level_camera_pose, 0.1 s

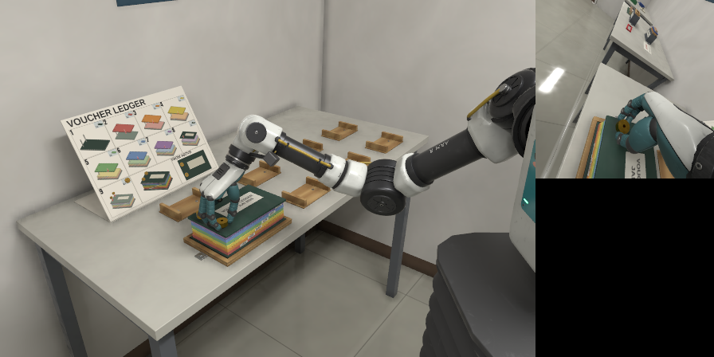R -119 557 882, 0 100 0, -84 0 -54, 20, tips 14 29 124, 24 64 125, 6 64 125, -11 43 56, -22 42 51. Base. Camera 651, -1 45 89, 100 2 0
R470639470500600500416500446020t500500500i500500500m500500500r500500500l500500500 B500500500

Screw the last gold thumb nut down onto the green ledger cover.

R470640470500600500400500491005t502516496i499494499m500492497l501499501
